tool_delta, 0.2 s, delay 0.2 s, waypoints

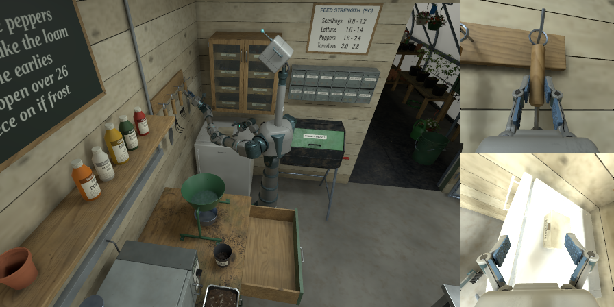R 5 1191 1925, -72 60 35, -2 -52 85, 96. L -360 792 1884, -72 -67 20, 27 0 96, 26. Base. Camera 2193, -1 60 80, 100 1 0

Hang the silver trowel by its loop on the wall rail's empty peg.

R499500500500500500500 L492499499500500500474 B501500500
